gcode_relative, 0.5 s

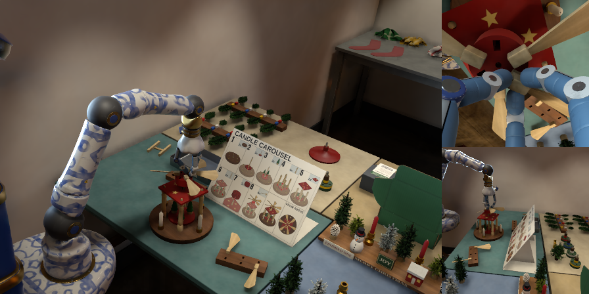R 532 -60 978, 2 -1 -100, 54 -84 1, 11, tips 0 -12 145, 12 7 145, -12 7 145. Base. Camera -565 -992 1937, 69 51 -51, 63 -77 9

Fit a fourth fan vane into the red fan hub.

G91 G1 X0.1 Y0.0 Z-10.2 A0.0 B0.0 C0.0 S10.5
M100 (thumb) 0.0 -3.9 1.2
M100 (index) 11.8 2.6 5.0
M100 (middle) -12.1 3.0 5.0
